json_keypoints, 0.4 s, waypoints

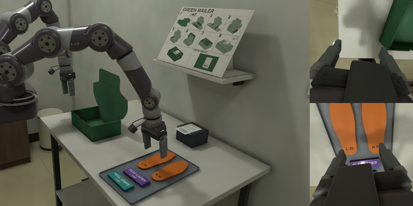R 487 -436 101, 17 1 -99, 9 -100 1, 82. L 418 288 144, 1 -17 -98, 0 -98 17, 94. Base. Camera -119 -1169 632, 59 74 -33, 79 -61 5
{"right": {"points": [466.7, -437.5, 219.1, 482.2, -385.5, 100.6, 491.6, -487.1, 101.1]}, "left": {"points": [416.7, 309.0, 262.5, 418.2, 232.0, 154.3, 418.4, 344.2, 134.5]}, "base": [0.0, 0.0, 0.000]}

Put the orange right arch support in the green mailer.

{"right": {"points": [465.9, -445.2, 215.8, 481.6, -392.1, 97.7, 491.0, -493.7, 97.4]}, "left": {"points": [416.0, 301.0, 265.1, 417.6, 225.0, 156.2, 417.9, 337.4, 137.4]}, "base": [-5.5, -46.0, -0.001]}
